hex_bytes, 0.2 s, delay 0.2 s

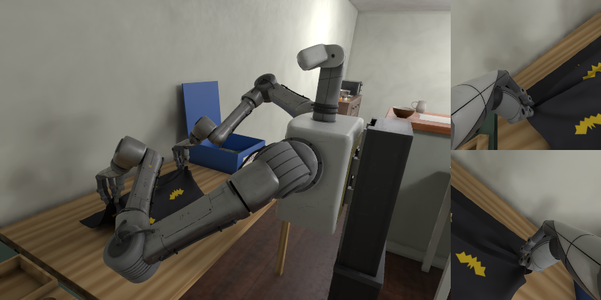R -169 509 1284, 0 100 0, -90 0 44, 0, tips 17 41 135, 26 53 135, 5 52 135, -11 51 131. L -354 509 944, 0 100 0, 86 0 -51, 0, tips 16 -38 135, 26 -53 135, 7 -55 136, -11 -51 131. Base. Camera 1426, 2 31 95, 100 -7 0

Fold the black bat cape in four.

7FD84F71A7F57FF801FFF80080080080080080080080080080080080080079E71D800800800FFF800800800800800800800800800800800800800800800
